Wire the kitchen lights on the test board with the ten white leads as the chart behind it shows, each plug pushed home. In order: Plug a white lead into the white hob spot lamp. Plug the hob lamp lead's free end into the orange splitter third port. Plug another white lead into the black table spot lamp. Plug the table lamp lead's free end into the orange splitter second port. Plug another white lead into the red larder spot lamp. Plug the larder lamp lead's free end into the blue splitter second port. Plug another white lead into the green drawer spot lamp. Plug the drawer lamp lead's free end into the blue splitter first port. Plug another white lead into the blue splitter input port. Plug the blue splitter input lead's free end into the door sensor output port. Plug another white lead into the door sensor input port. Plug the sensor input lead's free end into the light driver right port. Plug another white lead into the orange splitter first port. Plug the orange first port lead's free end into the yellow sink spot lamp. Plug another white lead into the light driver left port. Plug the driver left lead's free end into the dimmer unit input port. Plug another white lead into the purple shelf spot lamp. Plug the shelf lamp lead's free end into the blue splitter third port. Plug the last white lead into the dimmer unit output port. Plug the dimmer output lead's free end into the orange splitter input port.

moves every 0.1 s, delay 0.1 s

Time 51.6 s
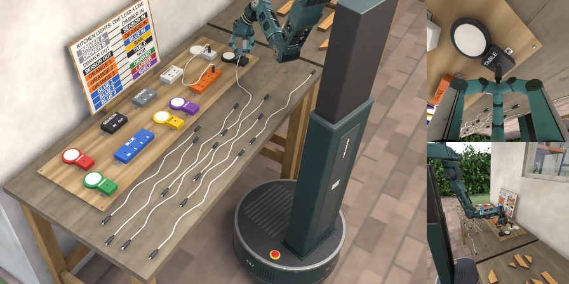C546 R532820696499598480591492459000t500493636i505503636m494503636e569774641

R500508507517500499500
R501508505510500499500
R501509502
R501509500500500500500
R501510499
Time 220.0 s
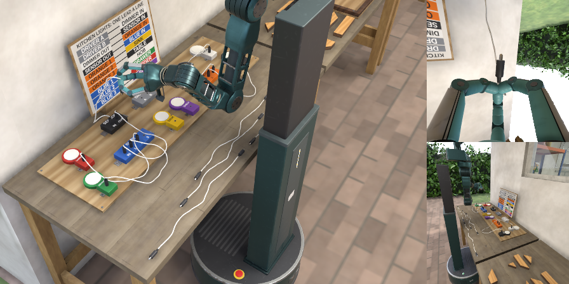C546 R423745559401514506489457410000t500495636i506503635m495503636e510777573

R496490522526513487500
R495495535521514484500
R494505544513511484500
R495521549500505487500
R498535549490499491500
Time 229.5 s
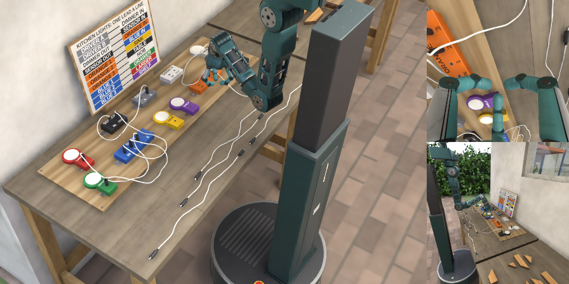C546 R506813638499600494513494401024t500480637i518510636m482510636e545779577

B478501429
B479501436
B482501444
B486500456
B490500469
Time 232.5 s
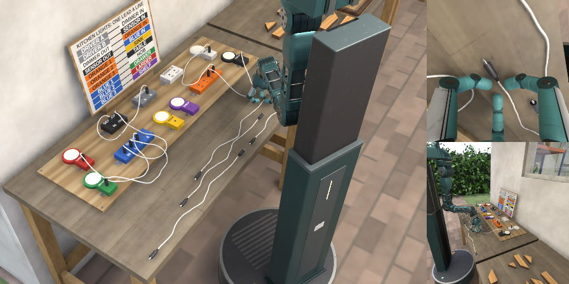C546 R550837638500600500496500400024t500480637i518510636m482510636e565778557

R500501500
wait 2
R500501500t500502500i498499500m502499500
Rt500504500i496498500m504498500
Rt500504500i496498500m504498500
Rt500504500i496498500m504498500
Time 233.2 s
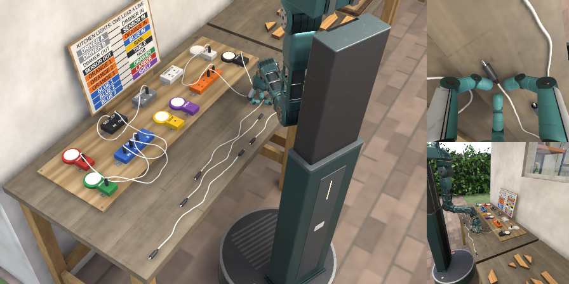C546 R550838638500600500496500400021t500482637i517510636m484509636e565778557

Rt500504500i496497500m504498500
Rt500504500i496498500m504498500
Rt500504500i496497500m504498500
Rt500504500i496497500m504498500
Rt500504500i495497500m504498500
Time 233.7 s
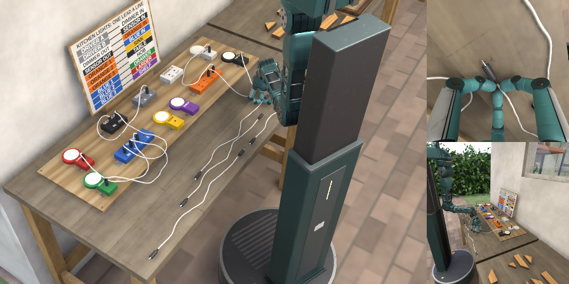C546 R550838638500600500496500400008t500488637i511506637m489506636e565778557

Rt500505500m505497500
Rt500505500i494497499
Rt500506499i494496498m506497498
R500497500t500502499i497498498m503498498
R499493500t500512490i484491486m516491486
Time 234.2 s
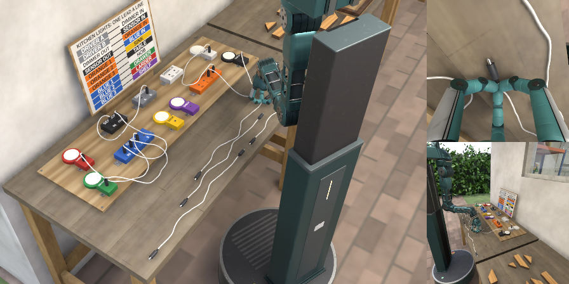C546 R550837638500600500496500400002t500492638i508505639m492505639e565778557

R498487501t500521481i474485471m526485471
R497482501t500526474i469482459m531482459
R496481502t500523478i471483464m530483463
R496484502t500519483i475485471m526485470
R498491501t500516486i478487477m523487476
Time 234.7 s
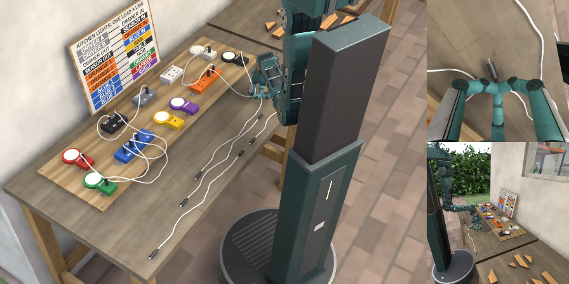C546 R549830639500600500496500400000t500495636i506503637m494504637e565779558

R499497500t500513490i482489483m519489482
Rt500512491i483490485m517490484
hold
Ri483490484
R499491501499500502500
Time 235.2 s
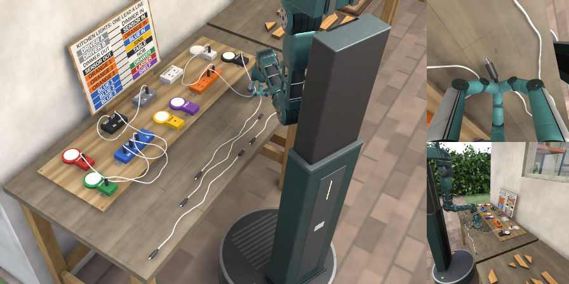C546 R548828639500600500496500400000t500494636i507504638m493504638e565779558

R498479501497501503500
R495465502495502504500
R489454504493502506500
R477456506491502507500t500514489i480489481m520489481
R464466508491503508500t500516486i478487476m523487476
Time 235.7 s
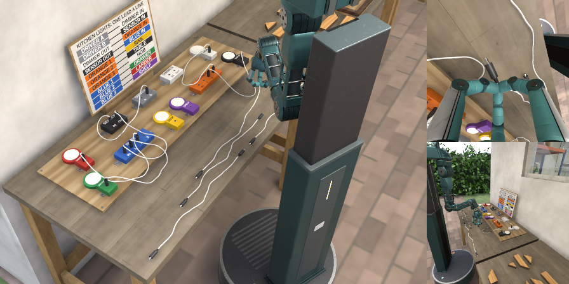C546 R545814640493600494494493400000t500494636i507504638m493504638e563779566

R453480510491503508500t500519484i475486472m525486472
R448492511492503507500t500517485i477487474m524486474
R446498511492503508500t500514489i481489481m520489481
R447500511492503508500t500515488i479488479m521488479
R447500511493502508500t500517485i476486474m524486474
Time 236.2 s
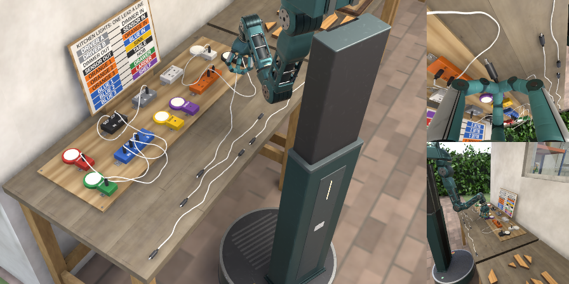C546 R520804645479595479491477403000t500494636i507504638m493504638e554777587

R447500511493502508500t500520483i474485470m526485470
R447501511493503509500t500522479i472484465m528484465
R447504512493503509500t500523477i470483461m530483461
R454514513494503508500i470483460m530483460
R465525514494503508500
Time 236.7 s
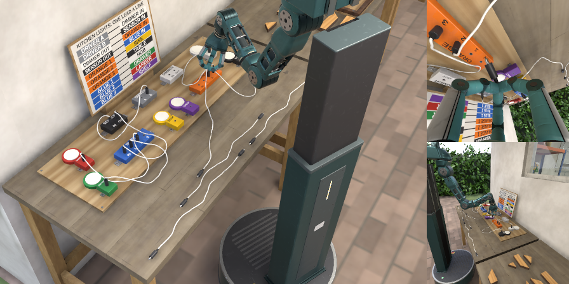C546 R491805650464587467491461408000t500495636i506504638m494504638e542770600

R480527511496503507500m530483461
R494521507498502505500
R501512503
R501505501t500522479i472484464m528484464
Rt500519483i474485471m526485471
